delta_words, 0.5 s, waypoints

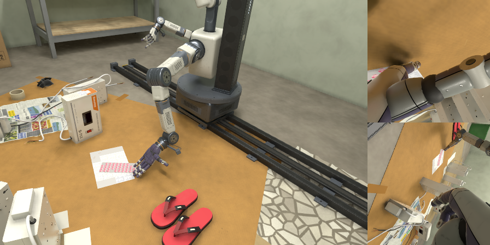R -276 573 2004, -81 55 -20, 37 23 -90, 72, tips 15 -12 123, 15 105 124, 6 44 74, -10 40 66, -22 39 59. L -165 846 905, -71 -22 -67, 22 -97 9, 96, tips 123 -4 33, 24 -136 105, -6 -153 102, -18 -145 97, -39 -123 85. Base. Camera 962, 4 55 84, 100 -7 0

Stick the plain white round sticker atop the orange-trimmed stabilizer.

R right 0 close 1t500500500m500500500r500500500l500500500 L down 2 away 1 tipaway 0t500500500i500499499m523495493r501500500l500500500 B500500500
